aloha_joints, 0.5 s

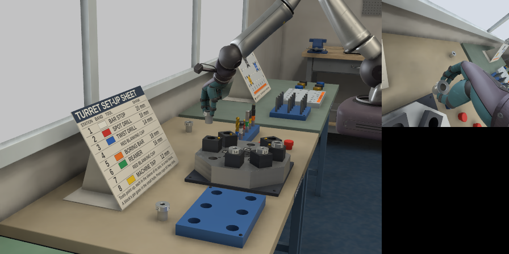R joints -13 41 18 94 113 -49 -70, 591 152 175, 0 0 -100, 79 -61 0, 30, tips 16 24 124, 24 68 126, 6 68 125, -10 43 56, -22 42 51. Torso joints 740. Base. Camera -185 1636 590, 48 -83 -27, -86 -50 2
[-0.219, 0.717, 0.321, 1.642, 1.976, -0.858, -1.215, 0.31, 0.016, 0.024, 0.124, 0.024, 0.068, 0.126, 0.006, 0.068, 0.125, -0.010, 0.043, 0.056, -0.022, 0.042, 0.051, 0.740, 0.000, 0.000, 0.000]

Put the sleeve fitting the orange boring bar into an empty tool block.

[-0.438, 0.732, 0.359, 1.616, 2.051, -1.045, -1.053, 0.15, 0.019, 0.052, 0.115, 0.022, 0.053, 0.121, 0.006, 0.056, 0.121, -0.011, 0.043, 0.056, -0.021, 0.041, 0.051, 0.741, 0.000, 0.000, 0.000]
